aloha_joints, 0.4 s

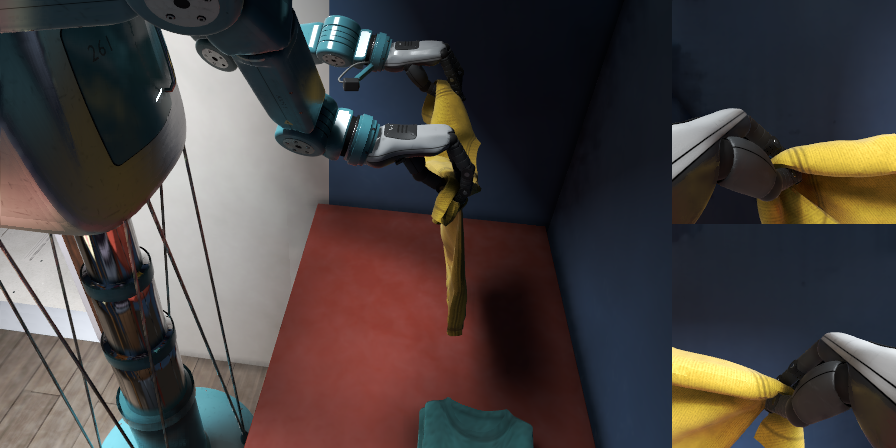R joints 103 0 -146 94 -164 71 -36, 588 -49 463, 61 0 -79, 79 0 61, 0, tips 17 39 124, 21 53 126, 3 47 125. L joints 17 27 -24 104 -14 -40 45, 588 239 463, 66 0 -75, -75 0 -66, 0, tips 19 -43 123, 22 -55 127, 4 -42 123. Torso joints 615. Base. Camera 513 -664 886, -11 77 -63, 99 15 1
[0.301, 0.473, -0.411, 1.811, -0.246, -0.693, 0.792, 0.00, 0.019, -0.043, 0.123, 0.022, -0.055, 0.127, 0.004, -0.042, 0.123, 1.798, 0.001, -2.545, 1.640, -2.861, 1.235, -0.634, 0.00, 0.017, 0.039, 0.124, 0.021, 0.053, 0.126, 0.003, 0.047, 0.125, 0.615, 0.000, 0.000, 0.000]

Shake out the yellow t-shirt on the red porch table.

[0.309, 0.472, -0.412, 1.797, -0.243, -0.686, 0.792, 0.00, 0.021, -0.077, 0.104, 0.017, -0.022, 0.110, 0.006, -0.036, 0.117, 1.792, -0.004, -2.546, 1.623, -2.861, 1.227, -0.637, 0.00, 0.021, 0.077, 0.104, 0.018, 0.024, 0.111, 0.006, 0.035, 0.118, 0.615, -0.083, -0.033, -0.003]
